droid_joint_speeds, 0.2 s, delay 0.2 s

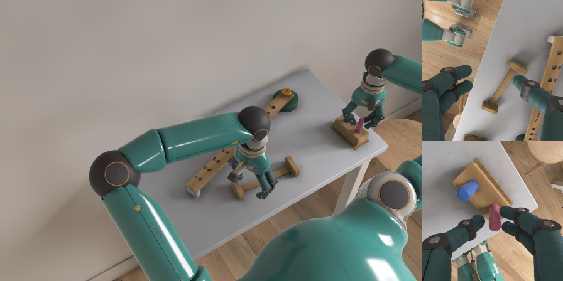R joints 139 125 -102 121 102 -92 150, 366 -460 88, -1 -1 -100, -59 -81 1, 20, tips 0 -19 145, 12 17 147, -12 20 146. L joints 153 42 -84 113 -56 81 116, 333 -40 175, -1 0 -100, 96 28 -1, 54, tips 0 36 145, 12 -35 146, -12 -35 147. Torso joints 324. Base. Camera -128 320 1138, 52 -29 -80, -54 -84 -5

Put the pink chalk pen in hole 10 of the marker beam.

[0.00, -0.01, -0.01, 0.00, 0.00, 0.01, 0.00, 0.94, 0.000, 0.014, 0.000, 0.000, -0.014, 0.000, 0.000, -0.016, 0.005, 0.00, 0.00, 0.00, 0.00, 0.00, 0.00, 0.00, 0.57, 0.000, 0.000, 0.000, 0.000, 0.000, 0.000, 0.000, 0.000, 0.000, 0.000, 0.000, 0.000, 0.00]
